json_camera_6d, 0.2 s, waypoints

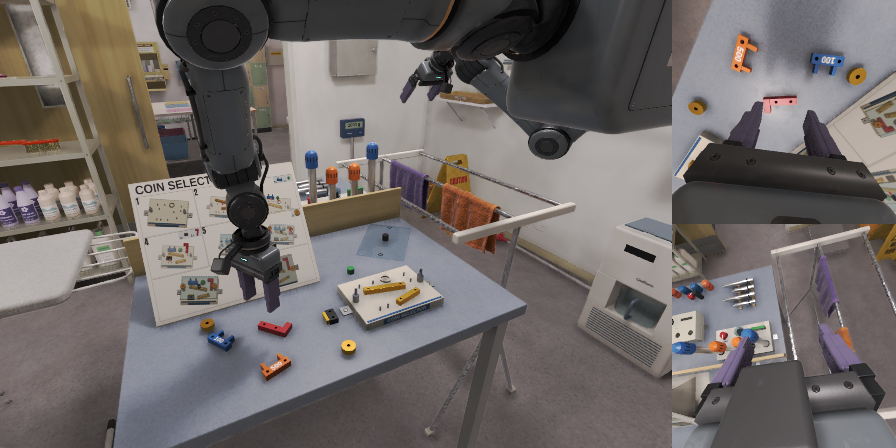R 262 -409 1096, -26 36 89, 92 -19 35, 94. L -154 152 702, 2 89 45, -82 -24 52, 58. Base. Camera 547, -2 -89 -45
{"right": {"position": [0.262, -0.409, 1.096], "rotation": [-0.295, -0.913, 0.283, 0.919, -0.190, 0.346], "gripper": 0.094}, "left": {"position": [-0.154, 0.152, 0.702], "rotation": [-0.573, 0.381, -0.726, -0.819, -0.242, 0.520], "gripper": 0.058}, "base": [0.000, 0.000, 0.000]}

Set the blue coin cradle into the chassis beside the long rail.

{"right": {"position": [0.262, -0.409, 1.096], "rotation": [-0.295, -0.913, 0.283, 0.919, -0.190, 0.345], "gripper": 0.094}, "left": {"position": [-0.204, 0.162, 0.693], "rotation": [-0.537, 0.383, -0.752, -0.843, -0.224, 0.488], "gripper": 0.062}, "base": [0.000, 0.000, 0.000]}
